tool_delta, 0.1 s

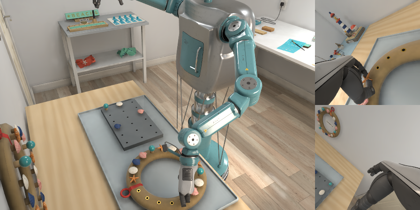R -225 285 1233, 0 100 0, -89 0 -45, 96, tips 15 -12 123, 21 106 124, 4 106 125. L 92 780 540, 2 100 4, 6 -4 100, 3, tips 17 -34 106, 18 -58 107, 7 -45 62. Base. Camera 820, 0 57 82, 100 0 0

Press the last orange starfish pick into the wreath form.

R501501500 L500500500499499500499t500501500i500500499m500500500 B500500500
